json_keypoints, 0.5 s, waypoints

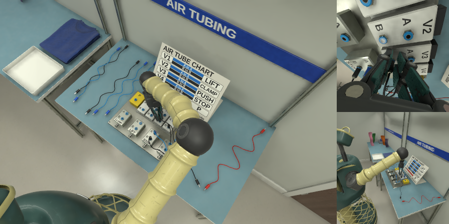R 708 -129 83, -30 -31 -90, 71 -70 0, 13. Base. Camera 255 -377 1191, 40 17 -90, 38 -93 0
{"arm": {"points": [743.7, -92.4, 191.2, 695.9, -117.7, 82.9, 719.1, -140.5, 82.9]}, "base": [0.0, 0.0, 0.000]}

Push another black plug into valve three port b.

{"arm": {"points": [741.9, -93.8, 185.2, 699.4, -121.6, 76.0, 713.6, -135.6, 75.9]}, "base": [0.0, 0.1, 0.000]}
